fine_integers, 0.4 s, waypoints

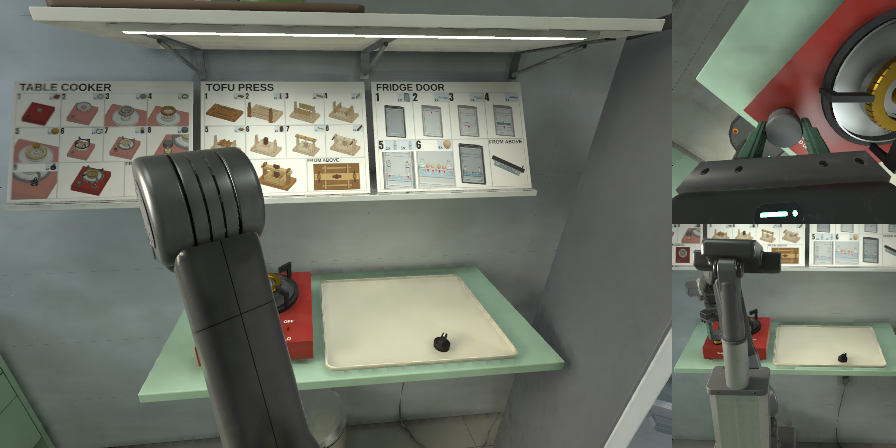R 525 212 113, 0 0 -100, 77 -64 0, 49. Base. Head -5 24. Camera -76 -7 618, 91 -8 -41, -9 -100 0
52479,21215,11278,28418,13348,-12,4855,0,0,0,-860,4184

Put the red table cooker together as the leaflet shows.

52539,21011,11295,28496,13217,-17,3863,10,-7,-11,-969,4259
